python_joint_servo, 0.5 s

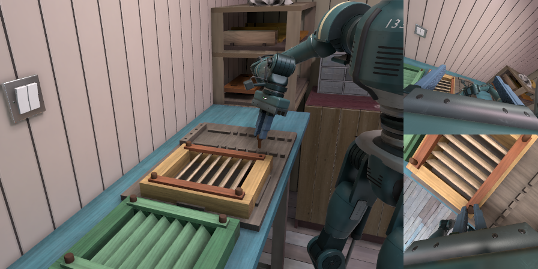R joints 46 49 -62 139 48 -97 62, 347 -148 142, 32 8 -94, 26 -97 0, 15. L joints 82 44 -8 143 -89 84 67, 284 101 574, 60 -78 -18, -70 -62 35, 110. Torso joints 485. Base. Camera 713 720 529, -19 -90 -38, -97 22 -4
right.servo_j([0.804, 0.849, -1.082, 2.433, 0.845, -1.693, 1.083])
right.gripper.move(0.015)
left.servo_j([1.436, 0.760, -0.145, 2.493, -1.549, 1.470, 1.165])
left.gripper.move(0.110)
torso.move(0.485)
base.move(0.000, 0.000, 0.000)

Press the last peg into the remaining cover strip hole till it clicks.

right.servo_j([0.785, 0.831, -1.111, 2.420, 0.804, -1.675, 1.074])
right.gripper.move(0.000)
left.servo_j([1.435, 0.760, -0.144, 2.493, -1.549, 1.469, 1.164])
